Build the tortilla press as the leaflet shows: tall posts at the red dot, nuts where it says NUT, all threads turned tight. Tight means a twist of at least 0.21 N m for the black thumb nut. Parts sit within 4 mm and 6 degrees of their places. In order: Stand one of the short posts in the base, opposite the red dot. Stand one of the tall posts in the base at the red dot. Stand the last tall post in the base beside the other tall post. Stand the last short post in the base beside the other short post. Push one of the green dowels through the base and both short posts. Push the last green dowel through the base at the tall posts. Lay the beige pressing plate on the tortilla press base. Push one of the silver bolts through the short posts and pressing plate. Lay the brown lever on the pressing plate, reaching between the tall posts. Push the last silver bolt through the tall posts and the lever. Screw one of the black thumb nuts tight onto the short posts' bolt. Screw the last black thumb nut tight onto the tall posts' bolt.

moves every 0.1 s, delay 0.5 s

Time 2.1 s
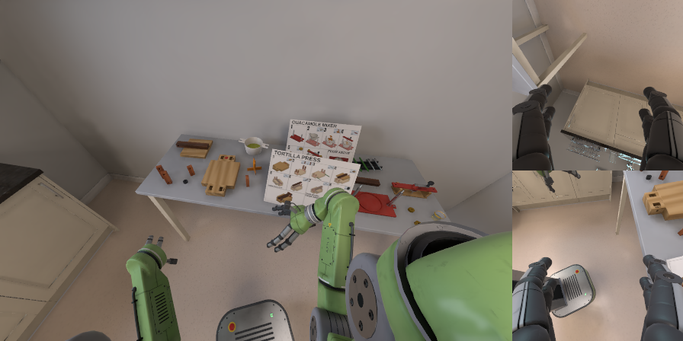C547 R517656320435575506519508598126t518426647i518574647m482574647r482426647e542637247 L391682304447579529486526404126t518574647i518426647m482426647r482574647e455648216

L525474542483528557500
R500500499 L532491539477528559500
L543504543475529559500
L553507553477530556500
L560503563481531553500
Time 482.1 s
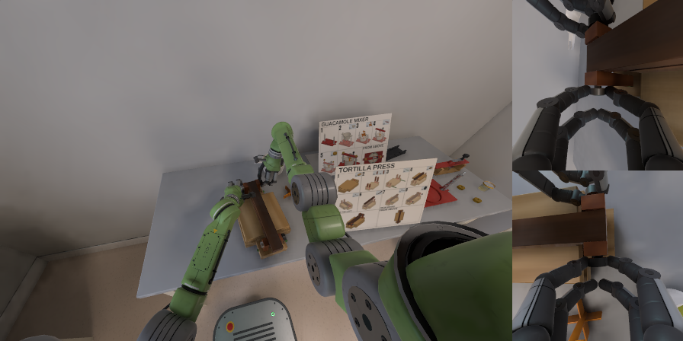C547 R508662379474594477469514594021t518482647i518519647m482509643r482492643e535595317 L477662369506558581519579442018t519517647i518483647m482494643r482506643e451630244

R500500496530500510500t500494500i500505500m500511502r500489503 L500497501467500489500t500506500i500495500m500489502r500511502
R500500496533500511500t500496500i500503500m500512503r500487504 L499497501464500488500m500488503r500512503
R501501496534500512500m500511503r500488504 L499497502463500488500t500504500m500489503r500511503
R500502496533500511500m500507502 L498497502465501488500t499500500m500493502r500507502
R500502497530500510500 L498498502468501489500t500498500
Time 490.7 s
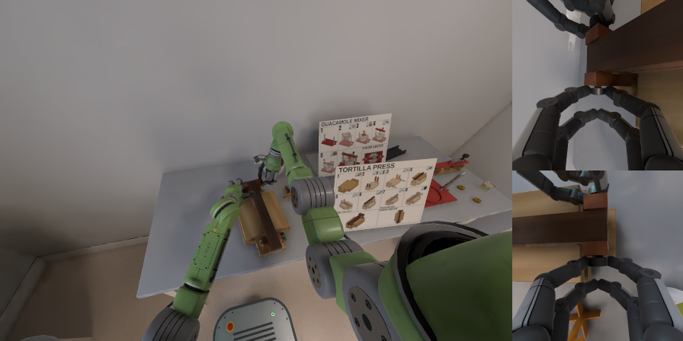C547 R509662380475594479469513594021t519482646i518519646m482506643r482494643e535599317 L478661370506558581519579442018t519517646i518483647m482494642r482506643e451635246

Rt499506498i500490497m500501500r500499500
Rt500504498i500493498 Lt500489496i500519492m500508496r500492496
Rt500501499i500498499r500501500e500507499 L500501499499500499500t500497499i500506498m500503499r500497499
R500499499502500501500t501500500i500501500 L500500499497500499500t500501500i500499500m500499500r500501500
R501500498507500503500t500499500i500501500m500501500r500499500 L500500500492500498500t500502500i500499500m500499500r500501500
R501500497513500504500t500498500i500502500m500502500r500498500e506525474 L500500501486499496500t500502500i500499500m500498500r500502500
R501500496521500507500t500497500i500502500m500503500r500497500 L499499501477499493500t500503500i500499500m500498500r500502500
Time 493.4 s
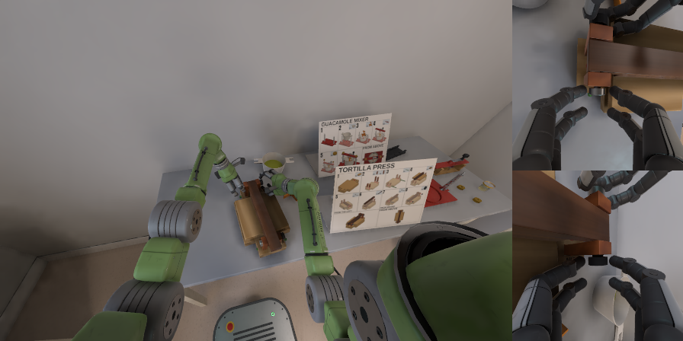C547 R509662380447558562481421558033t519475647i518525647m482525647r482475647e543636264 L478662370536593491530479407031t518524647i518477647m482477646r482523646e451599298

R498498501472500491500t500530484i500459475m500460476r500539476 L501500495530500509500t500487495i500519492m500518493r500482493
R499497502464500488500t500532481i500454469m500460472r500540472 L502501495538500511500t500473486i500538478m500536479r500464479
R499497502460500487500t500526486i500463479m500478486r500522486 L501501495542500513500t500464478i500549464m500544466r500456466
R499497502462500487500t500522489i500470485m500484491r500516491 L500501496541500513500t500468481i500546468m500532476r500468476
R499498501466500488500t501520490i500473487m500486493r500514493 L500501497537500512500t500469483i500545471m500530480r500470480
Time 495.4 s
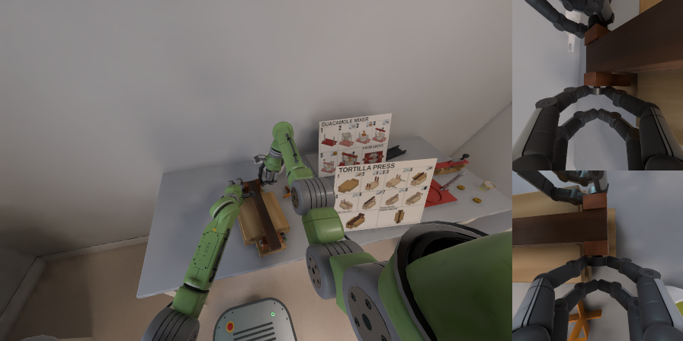C547 R509661380474594479471514595020t519482646i518518645m482506641r482495641e535599317 L478661370507558581518579441018t519515646i518482647m482494643r482506643e451635246

R500499499501500500500t500499500i500499500m500499500r500501500 L500501500499500499500t500501500i500501500m500500501r500500501
R500499499504500501500i500501500m500501500r500499500 L500501500495500498500i500499500m500499500r500501500
R500499498509500503500t500499500i500501500m500501500r500499500 L500500500490500497500t500502500i500499500m500498500r500502500
R501500497516500505500t500499500i500502500m500502500r500498500 L500500501483500495500t500503500i500499500m500497500r500502500
R501501496524500508500t500498500i500502500m500502500r500498500 L500498502474500492500t500504500i500499499m500497500r500503500
R501501495531500510500t500495500i500505500m500511502r500489502 L500497502466500490500t500507500i500496499m500489502r500510502
R501501495536500511500t500496500m500513503r500487503 L500496502461500488500t500508501m500488503r500512503
R501501496537500512500t500498500i500503500m500513503r500487503 L499496502460500488500i500498500m500489503r500511503
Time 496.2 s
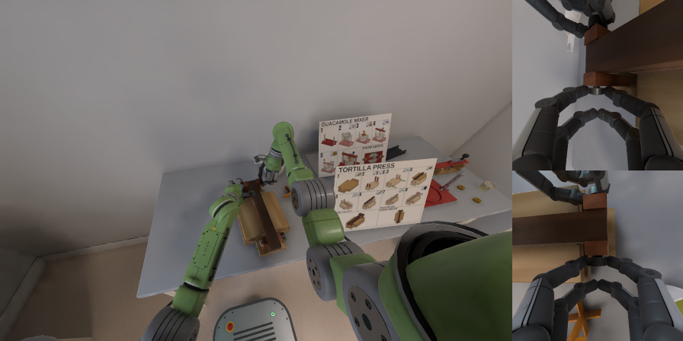C547 R509661380474595481471511595024t519479646i518519646m482507642r482493642e536600315 L478662370508560579519577439020t518516646i518480647m482493643r482507643e451634247

R500501496534500511500m500509503r500491503 L498497502463500489500t500501501m500493502r500507502
R500502497530500509500 L498498502468500490500i500501500m500496501r500504501
R500502498524500507500m500503501r500497501 L498498501475501492500t500498500
R501501498517500506500 L498498500483501495500r500502500
R501500498509500503500 L499498499491500497500m500499500
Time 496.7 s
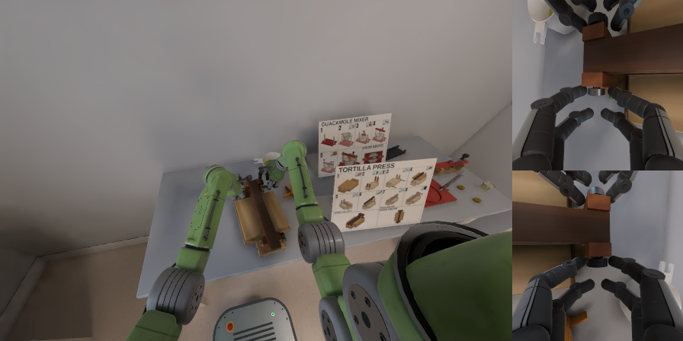C547 R509662380461589524473464589033t519475646i518524646m482515643r482485644e540620289 L478663370520589542528536411031t518523646i518476647m482484644r482515644e453620269

R500500498r500499500
hold
hold
hold
hold
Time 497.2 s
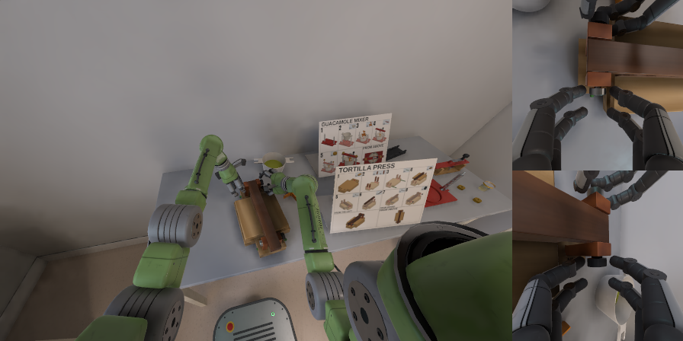C547 R509661380449561561481423561034t519475647i518525646m482524646r482476646e543634265 L478662370534594492529482406032t518524647i518476647m482477646r482522646e451598297

R499500500
hold
hold
hold
R500499499499501501500t500505500i500496500m500496500r500505500 L500499499501501501500t500495500i500505500m500505500r500496500
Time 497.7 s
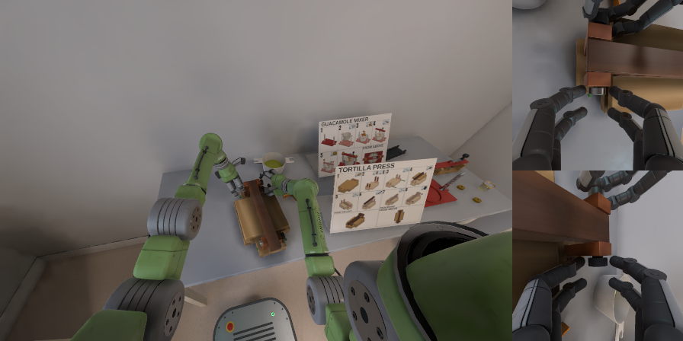C547 R509661380449559562482421559034t519475647i518525646m482525646r482475646e543634264 L478662370535593490529479407032t518524647i518476647m482477646r482523646e451597299

R501499499498501500500 L500498499503501501500
R500498499494500498500t500505500m500496500 L500498499508501502500t500495500i500505500r500496500
R499498499488500497500t500505500i500496500m500496500r500505500 L499499497513501504500t500495500i500505500m500505500r500496500
R499497500480500495500i500496500m500496500r500504500 L500500496521500506500i500499500m500504500r500496500
R499497501473500492500t499500500m500496500 L501500495528500508500t500499500i500502499m500501500r500499500
R499497502467500489500t500513495i500482493m500483493r500518493 L501501495535500510500t500487494i500522491m500519492r500481492
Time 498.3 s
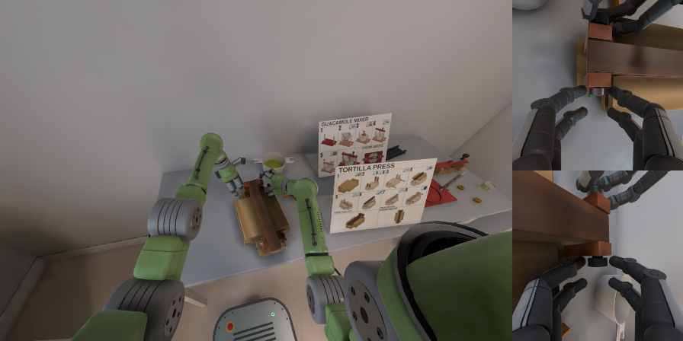C547 R509662380449559562483422560030t519477647i518524646m482523646r482477646e543634264 L478662370535593491528480406028t518521647i518478647m482478647r482522646e451597299

R499498502463500488500t500526487i500464481m500466481r500534481 L501501496539500512500t500475486i500541477m500535479r500465479
R499498502464500488500t500530483i500460476m500464477r500536476 L501502495539500512500t500471484i500544473m500538475r500462476
R499498502467500489500t500528486i500465481m500477487r500523486 L501501496536500511500t500473485i500542475m500526483r500474484
R500498501472500491500t500522490i500470487m500484493r500516492 L500503498530500509500t500474487i500539478m500523486r500477487
R500498501479500493500t500520492i500472488m500486494r500514494 L500502500524500507500
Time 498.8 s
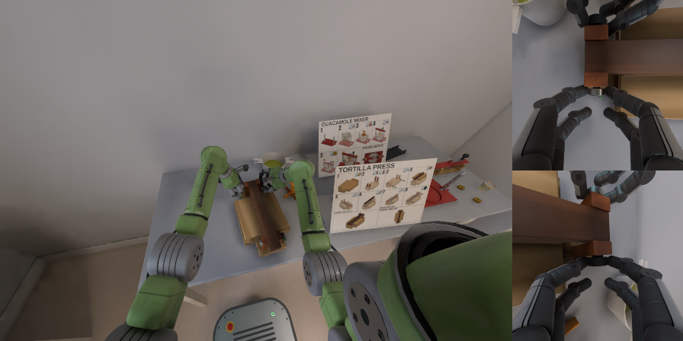C547 R509662380455580539477447582023t518481647i518520647m482517646r482483646e542627277 L478662370525594525528517406022t518517647i518479647m482484646r482517646e453610282

R500499501488500496500t500519492i500473489m500487494r500513494 L500502502516499504500t499478489r500478487
R500499500495500498500t500517493i500476490m500490495r500511495 Lt499482492i500534482m500518490r500483491
Rt500515494i500479492m500493497r500508496
R500498498t500512495i500483494m500496498r500505498 L500500498
Rt500511496i500485495m500498499r500503499 Lt500485494i500529486m500514493r500487494
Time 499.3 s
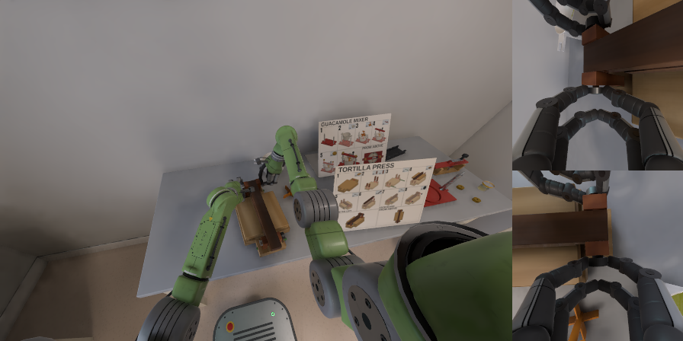C547 R509662380472595486472506596019t518484646i518519646m482505642r482495642e537604310 L478661370510566575519572434016t519513644i518481648m482495641r482505641e452629251

Rt500510497i499487496m500499500r500501500 Lt500484493i500530485m500515493r500486493
Rt500509497i499488496m500500501
R500498499i499489497m500501501r500499500 Lt500487495i499525489m500510495r500491496
Rt500508498i499491498m500502501r500498501 Lt500493498i499516494m500502499r500499500
Rt500506498i499493498m500503501r500496501 Lt500495499i499513496m500499501r500501501
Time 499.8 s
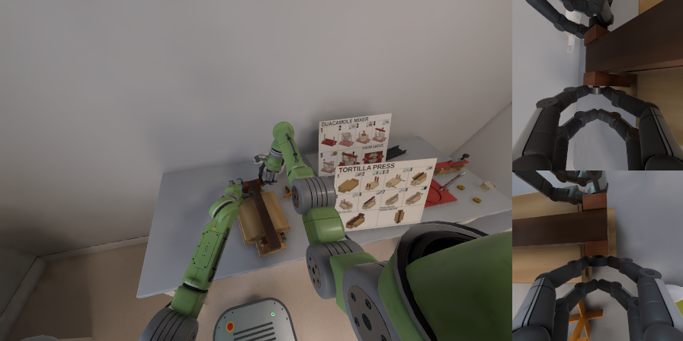C547 R509662380474594479472514595020t518483646i518519646m482506642r482494642e535598317 L478661370508559581518579441016t518513645i518481648m482495642r482505642e451632246

Rt500505498i499494498m500505501r500495501 Lt500493498i499514495m500501500r500499500
Ri499495499m500505502r500495502 Lt500491497i499516494m500503499r500497499
Rt500503499i499497499m500503501r500497501 Lt500493498i499512496
R500499499501500500500t500501500i500499500m500499500r500501500 L500500500499500500500t500498500i500504499m500501500r500499500
R500499499503500501500t500499500i500501500m500497499r500503499 L500500500497500500500t500501500i500499500m500499500r500501500
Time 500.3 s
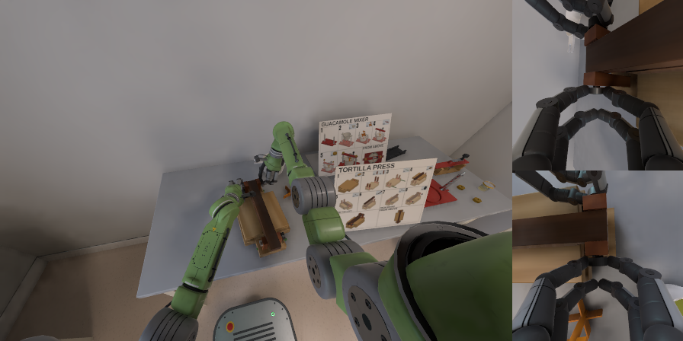C547 R509661380474594479472514595021t518482647i518520646m482508644r482493643e535598316 L478661370508558581518579441018t519514645i518481648m482494643r482507643e451632246

R500500498507500502500t500499500m500498499r500502499 L500500500493500498500t500502500m500498500r500502500
R501500497512500504500t500498500i500502500m500501499r500499499 L500500501487500496500t500503500i500499500m500497500r500503500
R501500497520500506500t500497500i500502500 L500499501478500493500t500504500i500499500m500497500r500503500
R501500496528500509500t500494500i500506500m500509501r500491501 L500497502471500491500t500507500i500496499m500490501r500509501
R501501495532500510500m500511502r500488502 L500496502466500490500t500508500m500488502r500511502
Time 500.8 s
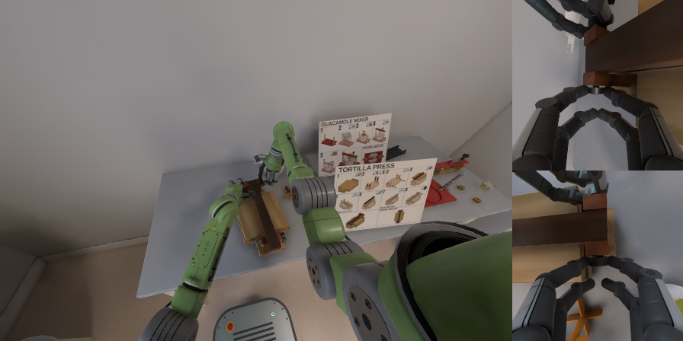C547 R509661380474594480472513595023t518482647i518521647m482512645r482488645e535598316 L478661370508559580518578440019t518514646i518479648m482493644r482507643e451632246

R501501495535500510500i500503500m500510502r500489502 L499496502463500489500t500509501i500499499m500489503r500510503
R500501497534500510500i500499500m500507502r500492502 L498497502463501489500t500504501m500493502r500507502
R500501497532500510500t500500499m500504501 L498498502465501490500t500499500m500496501r500504501
R500502498528500509500 L498498502470500492500t500497500
R500502497522500506500 L498497501477500493500t500498500m500498500r500502500
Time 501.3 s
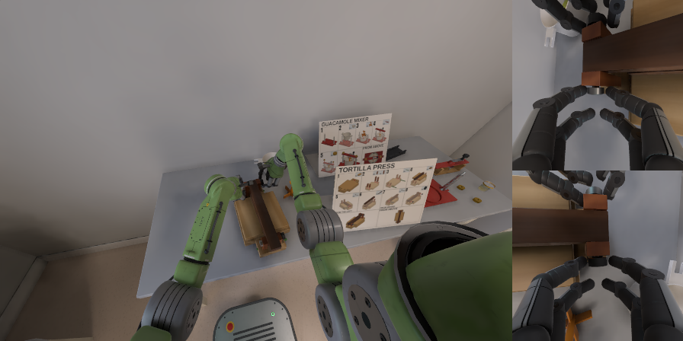C547 R509661380464592513473477593032t518477647i518525647m482515645r482486644e539611299 L478662370516582554525550417028t518520646i518476648m482487644r482513644e453625258

R501501498515500504500r500499500 L499497500486500495500i500501499
L500497499494500498500
hold
R499499498 L500499498
Re500514503 Le499517501
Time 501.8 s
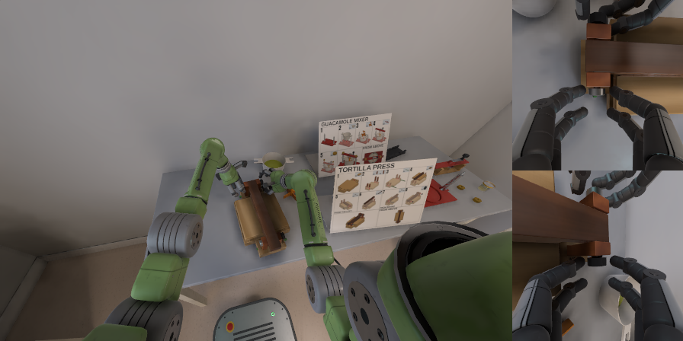C547 R509661380451565557481427566034t518475646i518525647m482524647r482476647e543629269 L478662370532595498529489405032t518524646i518475647m482478646r482522646e452601291

hold
hold
hold
hold
hold
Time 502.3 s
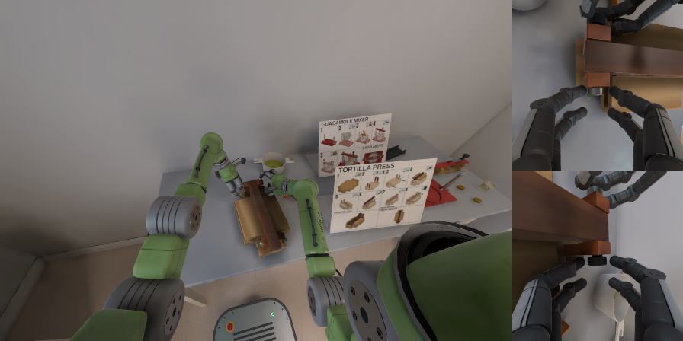C547 R509661380449558563483421559034t518475646i518525647m482525647r482475647e543633263 L478662370535593490528479406031t518524646i518477646m482477646r482523646e451595299

R500499498 L499498497
hold
hold
hold
R499500499 L500500501
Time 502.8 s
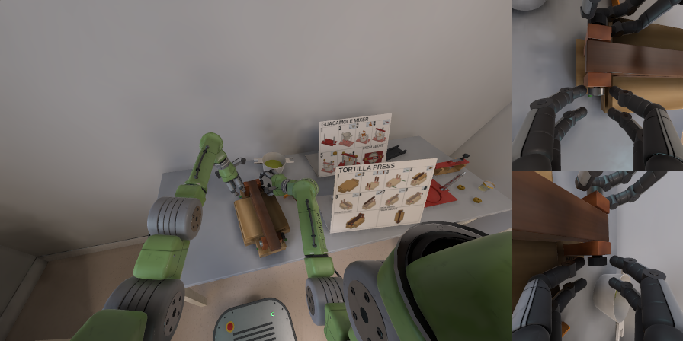C547 R509661380449558563483421559034t518475646i518525647m482525647r482475647e543636264 L478662370535593490528479406031t518524646i518477646m482477646r482523646e451596299

R499500500 L500500502
hold
hold
hold
Rt500502500i500497500m500497500r500503500 L499499498501500500500t500498500i500502500m500502500r500498500
R499499499498500499500t500504500i500495500m500495500r500505500 L499499498503500501500t500496500i500504500m500504500r500496500
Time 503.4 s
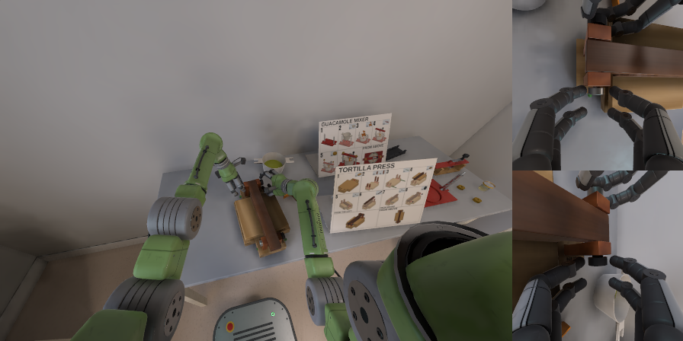C547 R509661380449558563483421559034t518475646i518525647m482525647r482475647e543636264 L478662370535593490528480406031t518524646i518477646m482477646r482523646e451596299

R499499499494500498500t500504500i500495500m500495500 L500500498507500502500t500496500
R499498500488500497500t500504500i500495500m500495500r500505500 L501500498512500503500t500496500i500504500m500504500r500496500
R499498500481500494500t500504500i500495500m500496500r500505500 L501500497520500506500t500496500i500504500m500504500r500496500
R499497501474500492500t500504500i500499500 L500500496528500508500t500496500i500504500m500504500r500496500
R499497501468500490500t500511496i500483493m500484494r500516494 L501500494534500510500t500497499i500505499m500505499r500496499
R499498502463500489500t500524488i500464480m500467481r500533481 L501500495538500511500t500481491i500529486m500527487r500474487
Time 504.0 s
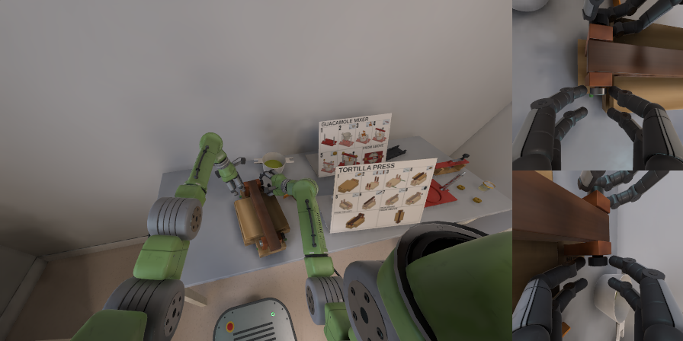C547 R509662380449559562482422560031t518477646i518523647m482523647r482477647e543636264 L478662370534594492528481406028t518522646i518478646m482478646r482522646e451597298

R500497503463500489500t500529484i500457473m500462475r500537475 L501501496539500512500t500469482i500545470m500542472r500459472
R500498502466500489500t500525487i500464480m500477486r500522486 L501501497536500511500t500468481i500546467m500538472r500462472
R500498501472500491500t500523490i500467484m500480490r500519491 L500502498531500509500t500470483i500543472m500527481r500472482
R500499501479500493500t501521491i500468485m500482491r500518492 L500503500524500507500t499471484i500542473m500526482r500474483
R500498501487500496500r500517491 L501502499516500505500t500474486i500539476m500525484r500475485
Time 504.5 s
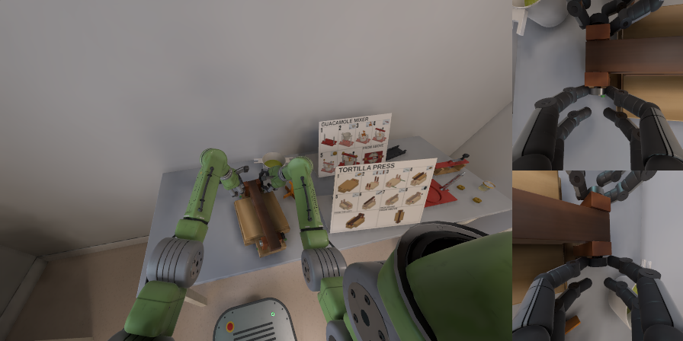C547 R509662380459586529475458587021t518482646i518519646m482511644r482489644e540621290 L478662370521591536527530409020t518517646i518481647m482485646r482515646e453618268

R500498499494500498500t500520492i500471487m500484492r500516492 Lr500475484
Rt500518493i500474490m500487494r500512494e499502504 Le500518499
Rt500516493i500477491m500490495r500510495
Rt500514495i500480493m500492497r500507497
Rt500511496i500483494m500495498r500504499 Le500507501
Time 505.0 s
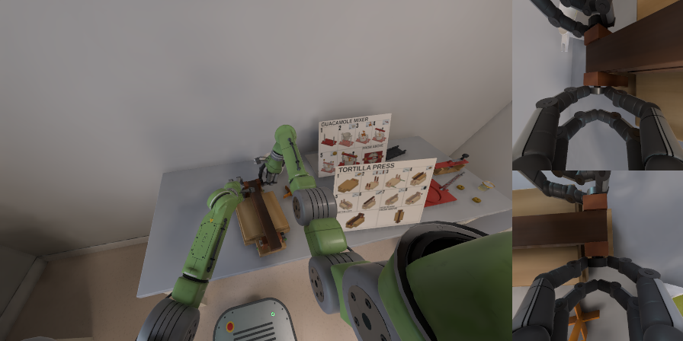C547 R509662380472595484472508596019t518482646i518518646m482505642r482495642e536602313 L478661370510564576519574435016t519515645i518483646m482496641r482505641e452630249

Rt500510496i500485495m500497499r500502499
Rt500508497i500488496m500499500r500500499
Rt500507498i500490497m500501501r500498501
Rt500504499i500495499m500501500r500500501 Lt500487494i500522490m500513493r500487493
R500499499501500500500t500501500i500499500m500499500r500501500 L500500500499500500500t500501500i500501500m500501500r500499500
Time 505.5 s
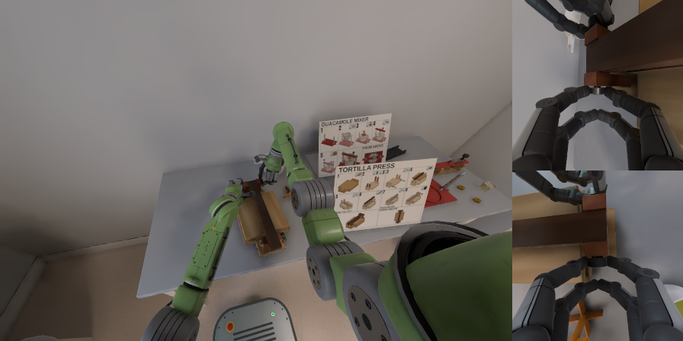C547 R509662380474594479472514595020t518482646i518518646m482506643r482494642e535601316 L478661370508559580517579441016t519515645i518483646m482496641r482505641e451634246

R500499499505500501500t500499500i500501500m500500499r500501500 L500500500495500499500i500499500m500499500r500501500
R500500498509500503500i500501499m500501499r500499499 L500500500491500497500t500502500i500499500m500499500r500501500
R501500497516500505500t500498500i500502500m500502500r500498500 L500500501483500495500t500502500i500499500m500499500r500501500
R501500497524500507500t500497499i500502499m500503500r500497499 L500499502473500492500t500503500i500499500m500498500r500502500
R501500496532500510500t500493500i500506500m500513502r500488502 L500497502466500490500t500504500i500498500m500497500r500503500
R501501495536499511500t500495500i500505500m500514503r500487503 L499497502461500488500t500504500
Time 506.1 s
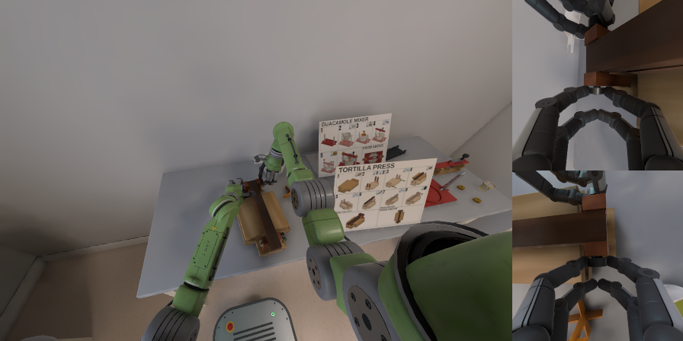C547 R509661380474594479472513595022t518480647i518519647m482507644r482492644e536601316 L478661370509559580517578440018t519516645i518482646m482495642r482506641e451634246

R501501495537500511500t500498500i500503500m500513503r500488503 L499496502460500488500
R501501497534500510500t500501500r500492502 L498496502463500490500t500500501m500498500r500502500
R501501498530500509500m500504501 L498498502468501491500t500500501m500492503r500507503
R500501498524500507500 L498499501475501492500t500501501m500489503r500510504
R500502498518500505500 L499498500483500495500m500490504r500510504
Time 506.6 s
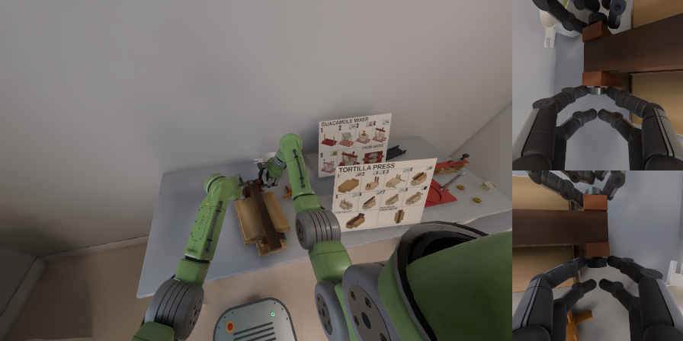C547 R509662380464592513473477593030t518476647i518522646m482511644r482489643e539617296 L478662370517583553525549416024t518519645i518479647m482492642r482509642e453625263

R500501498510500503500m500501500r500499500 L499497499491500498500m500493502r500507502
Lt500501501i500499500m500496501r500504501
Lm500497501
Lr500502501
hold
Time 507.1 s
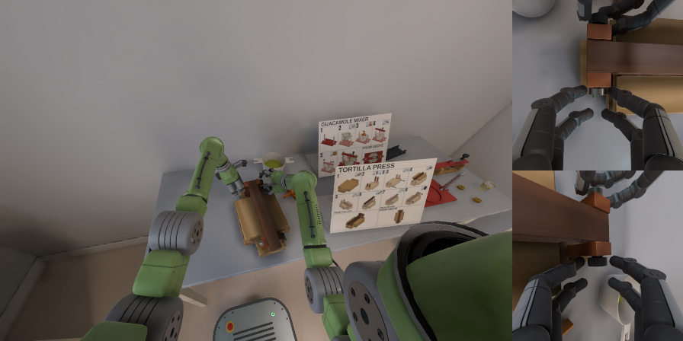C547 R509661380451565558481427565034t518475647i518525647m482524647r482476647e543634267 L478662370533594497527487405028t518522646i518477647m482485644r482516644e452600295

hold
L500500500
R500500500 L500500500
hold
R499499499
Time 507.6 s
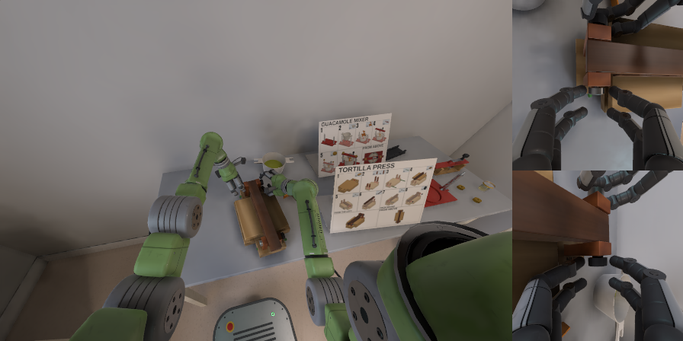C547 R509661380449558563483421559034t518475647i518525647m482525647r482475647e543636264 L478662370535593489527479406031t518523647i518476647m482477647r482523646e451596300

hold
Rt500501500m500499500r500501500 Lt500499500i500501500m500501500r500499500
R500499499t500505500i500495500m500495500r500505500 L499499498501498500500t500495500i500505500m500505500r500494500
R500498499499499498500t500505500 L499498498501496500500t500495500
R500498499496499497500t500505500i500495500m500495500r500505500 L499499497504497502500t500495500i500505500m500506500r500494500
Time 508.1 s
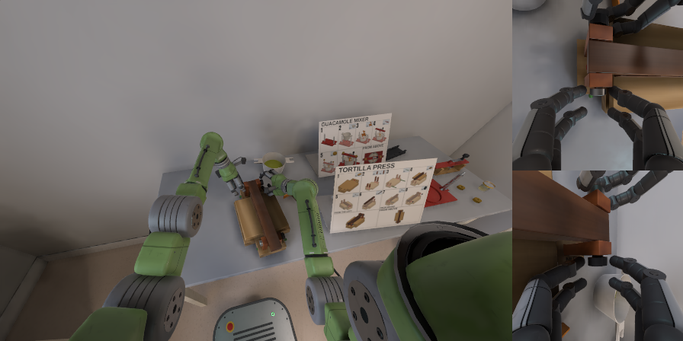C547 R509662380449558563483421559034t518475647i518525647m482525647r482475647e543636264 L478662370535593489527479406031t518523647i518476647m482477647r482523647e451596300

R499498499491499497500t500505500i500495500m500495500r500505500 L500499497509499503500t500495500i500505500m500505500r500495500
R499498500483499495500t500509497i500487496m500487496r500513496 L501500497518500506500t500492497i500511496m500511496r500489496
R499497501475499492500t500524489i500466483m500467483r500533483 L501500496527500509500t500486494i500522491m500520491r500480491
R499497502467500489500t500535479i500453468m500456469r500544469 L501501495536500511500t500486493i500521490r500482491
R499497502460500487500t500529484i500462477m500473482r500527482 L501501495542500513500t500486494i500522490
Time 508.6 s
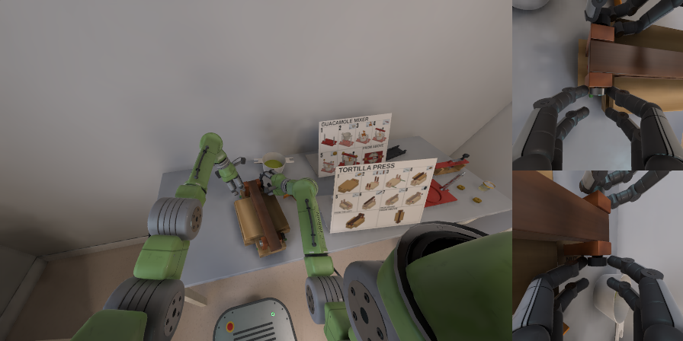C547 R509661380449560562481422559027t518479647i518521647m482521647r482479647e543636264 L478662370535593492530480407023t518519647i518480647m482481647r482519647e451597299

R499497503460500487500t500527487i500466483m500479488r500521488 L501501495543500513500t500486494i500523489m500510495r500490495
R499497503463500488500t500523490i500470487m500483492r500517492 L500501496539500512500t500483493i500526488m500513494r500487494
R500498502470500490500t500522491i500472488m500485493r500515493 L500503497532500510500t500478490i500531484m500518490r500482490
R500498501478500493500t500520492i500473489m500487494r500513494 L500504500524500508500t500476488i500533482m500520488r500480488
R500499501488500496500t501516493i500476490m500490495r500510495 L500504502515500506500t500480491i500527487m500515492r500485492
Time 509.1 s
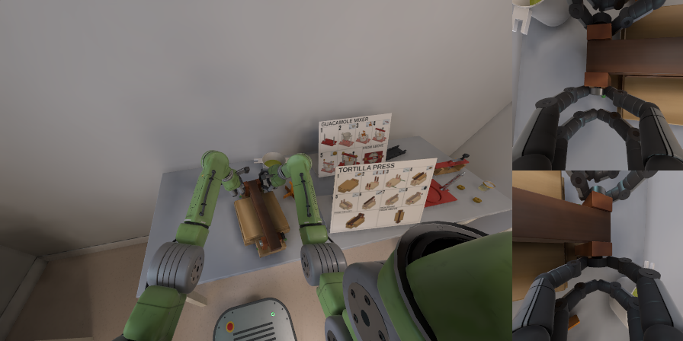C547 R509662380458586530472456586019t518482646i518517645m482505641r482495641e541626282 L478662370521591535530527409018t518516646i518482646m482494642r482506642e453613277

R501500500t501512495i500480493m500494498r500506498 L500504503507499503500t500485494i500520491m500509495r500491495
R501500500499500500500t500510497i500485495m500499500r500502500e500510502 Lt500494498i500517493m500506497r500493497e501526501
Rt500508498i500488497m500501501r500499501 Lt500498500i500510496m500501500r500499500
Rt500506498i500490497m500503501r500497501 Lt500502502i500505499m500495502r500505502
Rt500505498i500493498m500505502r500495502
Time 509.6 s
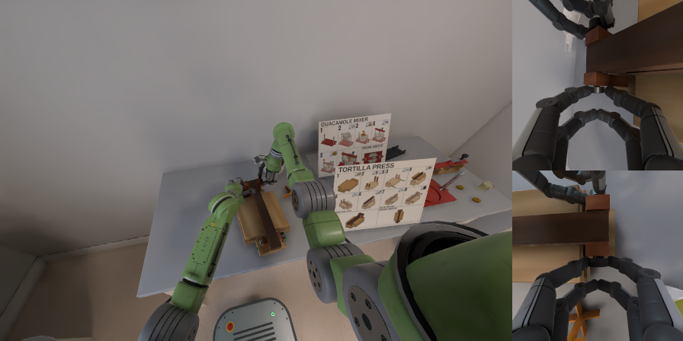C547 R509661381474594480469512594020t518483646i518519646m482505642r482494642e536601316 L478660370508561579520576439011t519513644i518486645m482495642r482505642e452631248

Rt500504498i500494498 Lt500501501m500497501r500503501
R500500499501499500500t500502499i500497499m500501500r500499500 Li500503499m500501500r500499500
Rt500501500i500499500m500497499r500503499 L500505502498500500500t500500499i500500499m500503499r500497499
R500500499504500501500t500499500i500501500m500498499r500502499 L500505502494499499500t500501500i500499500m500501499r500499499
R500500499509500503500t500498500i500501500m500500499r500500499 L499504502490499497500t500502500i500499500m500499500r500501500
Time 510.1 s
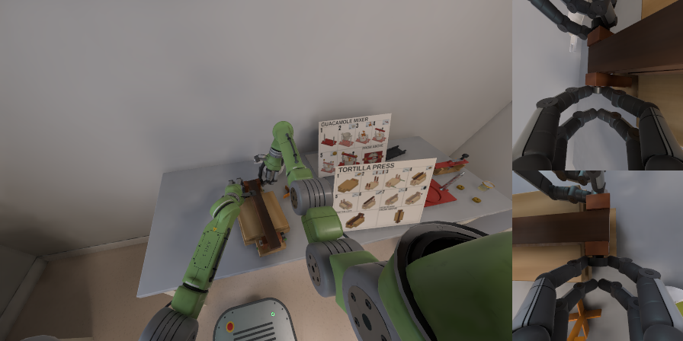C547 R509661381475594478470514594022t519482647i518519647m482508644r482492644e535601318 L478660370507558581520579442012t519513644i518485645m482492643r482507643e451632246

R501500498517500506500t500498500i500502500m500502500r500498500 L499503503482499494500t500503501i500499500m500497500r500503500
R501500497525500509500t500497500i500503500m500504500r500496500 L499502503472500492500t500505501i500498500m500496500r500504500
R501500496532500511500t500494500i500506500m500512502r500488502 L500501503465500489500t500508502i500497500m500490502r500510502
R501501496535500512500t500496499m500513502r500488502 L500500503461500488500t500510503i500496501m500489503r500511503
R501500496535500512500i500502499m500511502r500489502 L499498502461500487500t500511503i500496501m500490503r500510503
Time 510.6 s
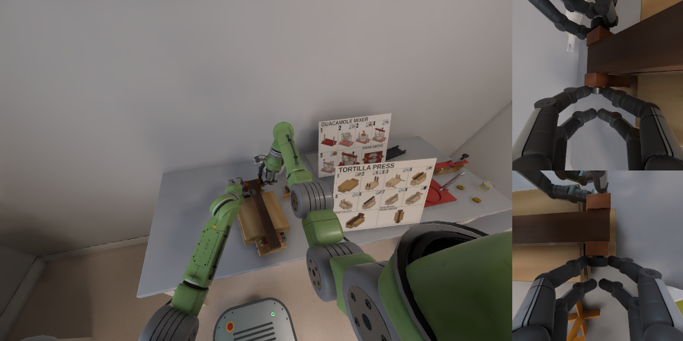C547 R509662381474595482469509595025t519480647i518521647m482509644r482491644e535603316 L478661370508562578521576438014t518513643i518482645m482492643r482508643e451631247

R501501496533500511500i500499499m500507501 L498496502464501488500t500506502i500499501r500507502
R500501497530500510500i500498500m500504501r500496501 L498497502469501490500t500499500m500497501
R500501497524500508500 L498498501475500492500i500501500
R500501498517500505500 L499498500483500494500m500499500
R500501498509500503500 L499497499491500497500m500499500r500501500
